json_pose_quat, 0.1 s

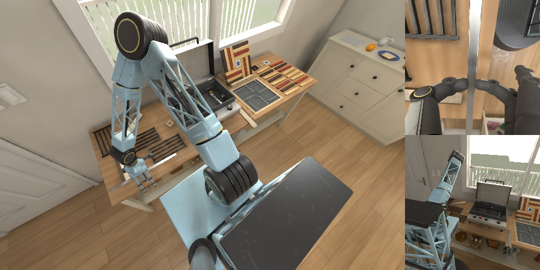R 439 277 65, 0 2 -100, -100 6 0, 11, tips 0 -20 157, 30 99 175, 0 14 159, -30 96 175. Base. Camera -5 162 956, 42 -32 -85, -60 -80 0
{"arm": {"position": [0.439, 0.277, 0.065], "rotation": [0.005, -0.686, 0.727, 0.008], "gripper": 0.011, "thumb": [0.000, -0.020, 0.157], "index": [0.030, 0.099, 0.175], "middle": [0.000, 0.014, 0.159], "ring": [-0.030, 0.096, 0.175]}, "base": [0.000, 0.000, 0.000]}

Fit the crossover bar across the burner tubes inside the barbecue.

{"arm": {"position": [0.442, 0.269, 0.090], "rotation": [0.006, -0.654, 0.756, 0.007], "gripper": 0.000, "thumb": [0.000, -0.006, 0.149], "middle": [0.000, -0.010, 0.144], "ring": [-0.030, 0.096, 0.176]}}
